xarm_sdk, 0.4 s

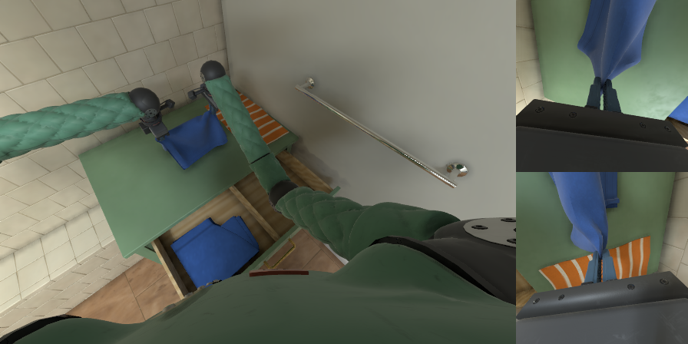R 887 30 1015, 28 15 -95, 82 48 32, 5. L 770 250 1016, 28 15 -95, -83 -45 -32, 7. Base. Camera 136 -10 1604, 54 -12 -83, -21 -98 1
right.set_servo_cartesian([886.8, 30.3, 1014.7, 161.6, 0.4, 120.3])
right.set_gripper_position(35)
left.set_servo_cartesian([769.7, 250.3, 1016.3, -161.5, 0.1, -61.5])
left.set_gripper_position(53)
base.move(0.0, 0.0, 0.0)

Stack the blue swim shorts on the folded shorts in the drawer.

right.set_servo_cartesian([866.1, 37.3, 1060.4, 157.6, 0.2, 119.0])
right.set_gripper_position(0)
left.set_servo_cartesian([748.1, 258.3, 1060.5, -157.8, 0.1, -61.5])
left.set_gripper_position(42)
base.move(-0.1, 0.0, 0.0)
